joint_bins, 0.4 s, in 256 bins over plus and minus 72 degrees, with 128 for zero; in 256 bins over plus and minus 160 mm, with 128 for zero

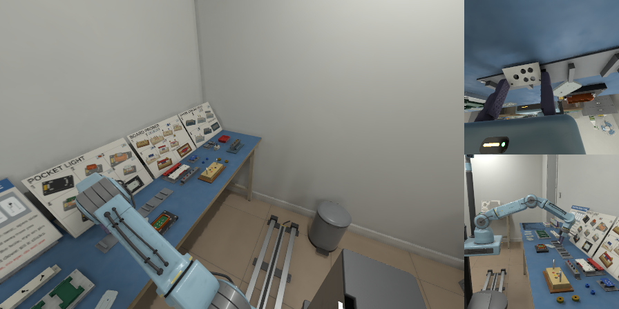R joints 5 63 -15 59 -18 93 138, 659 -127 27, -32 2 -95, -6 -100 0, 55. Torso joints 481. Base. Camera -20 104 691, 38 -76 -52, -90 -44 0

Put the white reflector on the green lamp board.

128 128 128 128 128 128 128 159 128 128 128 128
